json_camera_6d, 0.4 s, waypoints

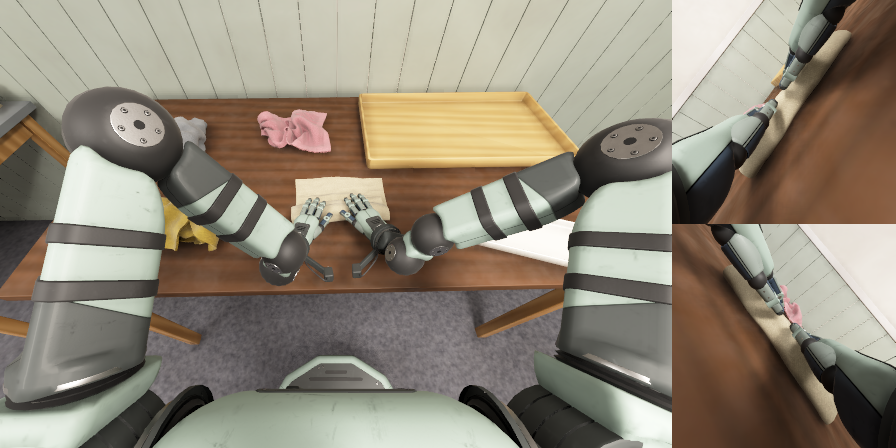R 60 15 637, -13 25 96, -32 -93 20, 25, tips 47 87 63, 23 121 82, 3 128 86, -14 121 82. L -55 27 632, 8 25 97, -19 95 -23, 24, tips 47 -87 62, 22 -120 81, 3 -128 86, -15 -122 82. Base. Head 0 55. Camera 523, 0 -57 -82
{"right": {"position": [0.060, 0.015, 0.637], "rotation": [-0.938, 0.285, -0.198, -0.323, -0.926, 0.195], "gripper": 0.025, "thumb": [0.047, 0.087, 0.063], "index": [0.023, 0.121, 0.082], "middle": [0.003, 0.128, 0.086], "ring": [-0.014, 0.121, 0.082]}, "left": {"position": [-0.055, 0.027, 0.632], "rotation": [0.978, 0.166, -0.125, -0.191, 0.955, -0.228], "gripper": 0.024, "thumb": [0.047, -0.087, 0.062], "index": [0.022, -0.120, 0.081], "middle": [0.003, -0.128, 0.086], "ring": [-0.015, -0.122, 0.082]}, "base": [0.000, 0.000, 0.000], "head": [0.001, 0.961]}

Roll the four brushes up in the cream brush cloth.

{"right": {"position": [0.058, 0.009, 0.645], "rotation": [-0.938, 0.285, -0.197, -0.321, -0.928, 0.188], "gripper": 0.025, "thumb": [0.046, 0.087, 0.063], "index": [0.023, 0.121, 0.082], "middle": [0.003, 0.129, 0.086], "ring": [-0.014, 0.121, 0.082]}, "left": {"position": [-0.055, 0.020, 0.640], "rotation": [0.978, 0.167, -0.124, -0.191, 0.956, -0.221], "gripper": 0.024, "thumb": [0.047, -0.087, 0.062], "index": [0.022, -0.120, 0.081], "middle": [0.003, -0.128, 0.086], "ring": [-0.015, -0.122, 0.082]}, "base": [0.000, 0.000, 0.000], "head": [0.000, 0.961]}
